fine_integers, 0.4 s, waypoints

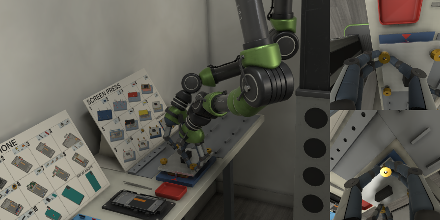R 397 -7 863, -1 0 -100, -61 -80 0, 13, tips 0 -17 145, 12 9 144, -12 18 146. L 278 114 863, -1 1 -100, 99 -15 -2, 14, tips 0 17 144, 12 -18 146, -12 -10 144. Base. Camera -355 1346 1599, 47 -80 -36, -87 -48 -8
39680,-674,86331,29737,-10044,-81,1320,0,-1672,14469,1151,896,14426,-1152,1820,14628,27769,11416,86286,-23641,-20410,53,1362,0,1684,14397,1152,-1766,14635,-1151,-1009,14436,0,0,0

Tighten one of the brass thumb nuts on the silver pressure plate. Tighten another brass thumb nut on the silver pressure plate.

39228,-634,86342,28747,-12596,36,1932,0,-2011,14525,1151,1449,14493,-1151,2034,14672,27659,11713,86332,-25449,-18358,-82,2022,0,2039,14429,1152,-2078,14678,-1151,-1499,14535,36,-4,1
